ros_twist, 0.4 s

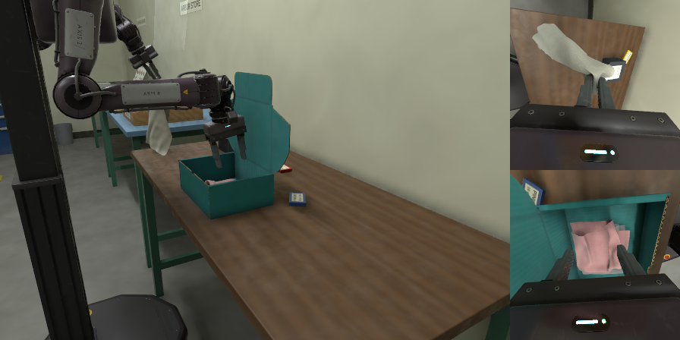R 387 -214 142, 17 0 -99, -99 -1 -17, 70. L 345 440 335, 50 0 -87, 87 0 50, 10. Base. Camera -15 -1102 446, 45 83 -33, 88 -48 0

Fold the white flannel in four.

right_twist: {linear: {x: 0.000, y: 0.000, z: 0.000}, angular: {x: 0.00, y: 0.00, z: 0.00}}
right_gripper: {position: 0.070}
left_twist: {linear: {x: 0.000, y: 0.000, z: 0.000}, angular: {x: 0.00, y: 0.00, z: 0.00}}
left_gripper: {position: 0.005}
cmd_vel: {linear: {x: 0.000, y: 0.000}, angular: {z: 0.000}}
